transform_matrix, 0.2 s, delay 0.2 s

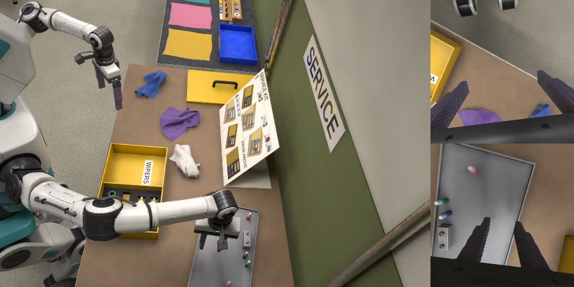R 425 -623 88, -3 -1 -100, -73 68 1, 45. L 437 55 184, 0 0 -100, 0 100 0, 128. Base. Camera 61 -891 1131, 47 44 -77, 78 -61 13
right matrix: -0.684 -0.729 -0.030 0.425 -0.729 0.685 -0.011 -0.623 0.028 0.015 -0.999 0.088; gripper: 0.045
left matrix: -1.000 -0.001 0.002 0.437 -0.001 1.000 0.000 0.055 -0.002 0.000 -1.000 0.184; gripper: 0.128
base: 0.000 0.000 0.000

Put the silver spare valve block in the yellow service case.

right matrix: -0.661 -0.750 -0.007 0.453 -0.750 0.661 -0.001 -0.660 0.005 0.005 -1.000 0.086
left matrix: -1.000 -0.001 0.000 0.437 -0.001 1.000 0.000 0.055 0.000 0.000 -1.000 0.184
